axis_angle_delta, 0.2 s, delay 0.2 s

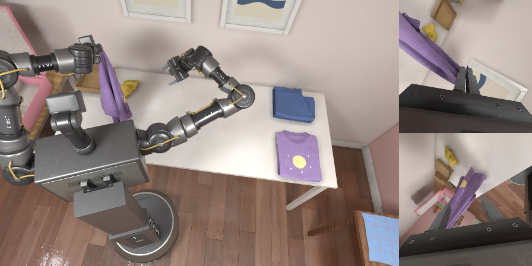R 437 -368 1364, 35 54 -77, -78 -29 -55, 70. L 530 -69 1529, 81 -3 -58, 58 7 81, 5. Base. Camera -429 -255 2344, 46 -16 -88, -27 -96 4

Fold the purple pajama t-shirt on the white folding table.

right position: -0.1 -0.1 0.0
left position: -0.1 -0.1 0.1; rotation: 0.03 0.02 -1.00 0.5; gripper: 0.0
base: 0.0 0.0 -13.0
